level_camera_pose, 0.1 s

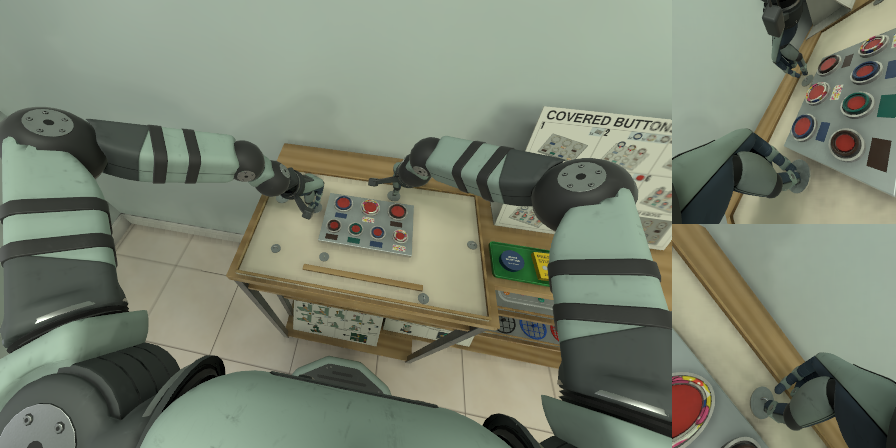R 168 580 491, 1 100 0, 14 0 99, 5, tips 13 26 104, 13 51 105, 5 36 62, -8 34 55. L -56 563 425, 1 100 0, -58 1 -81, 0, tips 12 -33 104, 14 -44 106, 6 -37 54, -8 -34 49. Base. Head 10 57. Camera 623, 0 84 54, 100 0 0
R542645373501600500514500599005t500500500i500500500m500500500r500500500 L486641356501600500442501419000t500500500i500500500m500500500r500500500 B500500500 E500500

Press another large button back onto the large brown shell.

R542645373501600500514500599006t500499500i500502501m500500501r500500501 L496640360502600500442501419000t501488496i502512495m500499498r500499499
